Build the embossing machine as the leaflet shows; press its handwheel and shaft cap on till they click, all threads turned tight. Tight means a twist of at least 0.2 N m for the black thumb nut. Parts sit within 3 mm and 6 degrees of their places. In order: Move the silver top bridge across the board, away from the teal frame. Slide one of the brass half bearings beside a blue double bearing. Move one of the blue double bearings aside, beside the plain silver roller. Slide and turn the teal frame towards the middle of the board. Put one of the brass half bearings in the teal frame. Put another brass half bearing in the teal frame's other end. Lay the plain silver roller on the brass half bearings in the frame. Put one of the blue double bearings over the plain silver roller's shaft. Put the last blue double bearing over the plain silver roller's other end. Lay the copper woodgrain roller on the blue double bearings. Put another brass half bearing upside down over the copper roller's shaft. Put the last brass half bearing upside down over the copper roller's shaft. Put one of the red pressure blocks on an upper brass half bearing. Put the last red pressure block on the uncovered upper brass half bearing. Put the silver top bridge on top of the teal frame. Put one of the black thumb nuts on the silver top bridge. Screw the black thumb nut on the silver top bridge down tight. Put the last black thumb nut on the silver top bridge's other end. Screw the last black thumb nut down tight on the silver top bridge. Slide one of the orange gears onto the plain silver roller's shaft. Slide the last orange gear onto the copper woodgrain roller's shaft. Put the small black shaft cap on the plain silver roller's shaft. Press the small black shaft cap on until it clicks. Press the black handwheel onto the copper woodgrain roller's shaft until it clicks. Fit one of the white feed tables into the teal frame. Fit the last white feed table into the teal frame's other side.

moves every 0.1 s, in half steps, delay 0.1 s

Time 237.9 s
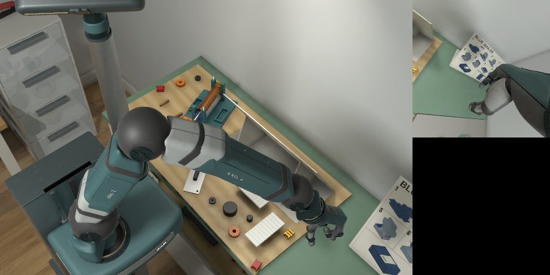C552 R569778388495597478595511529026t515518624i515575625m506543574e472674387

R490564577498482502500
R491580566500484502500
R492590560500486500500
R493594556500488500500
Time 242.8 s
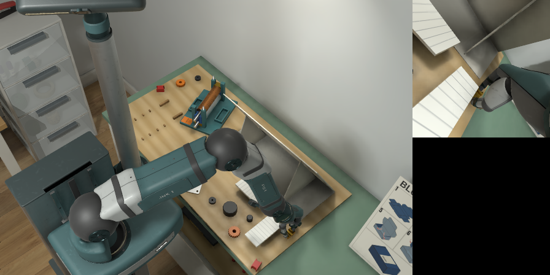C552 R563860434500596473576517563010t515529624i515564626m507543565e510724415

R498448500t501508498i501493498
R493442497t501509498i501491498
R487436494t501511497i502489497m500501499
R478428491t501512496i502488496
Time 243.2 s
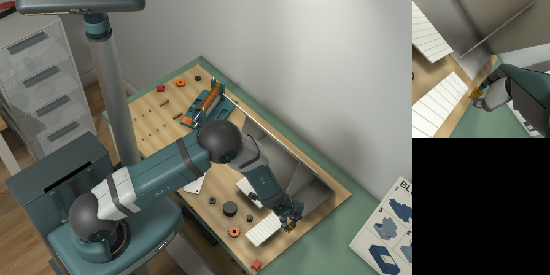C552 R562849434501596473576517563010t515529624i515564626m507544564e507715414

R468422489t501514496i502486495
R461418486t501515496i502485495
R461424484
R467434485
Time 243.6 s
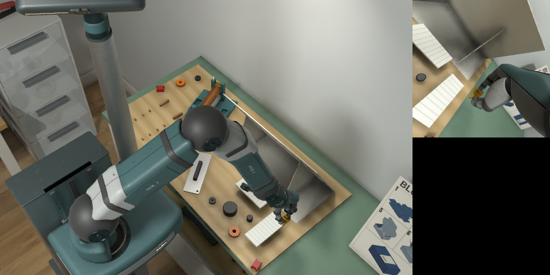C552 R555833432501596473576517563010t515530624i515564625m507545563e498700411

R478456489
R491480495
hold
hold
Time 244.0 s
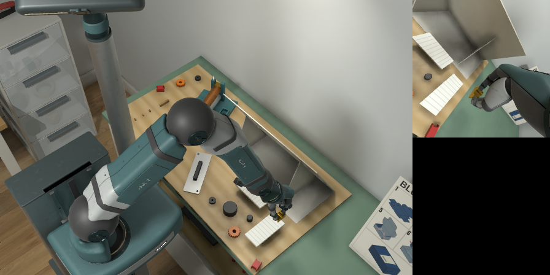C552 R551825430501596473576517563010t515530624i515564625m507545563e492691409

R500500500
B497500500
B487500500
B473500500
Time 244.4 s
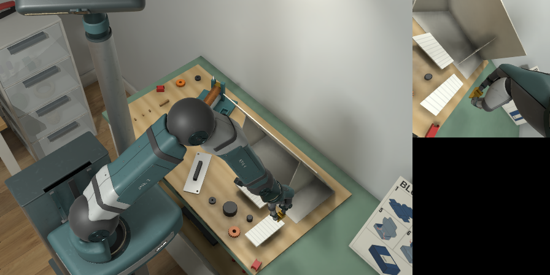C552 R551825430500596473576517563010t515530624i515564625m507545563e492692409

B459500500
B449500500
B441500500
B438500500
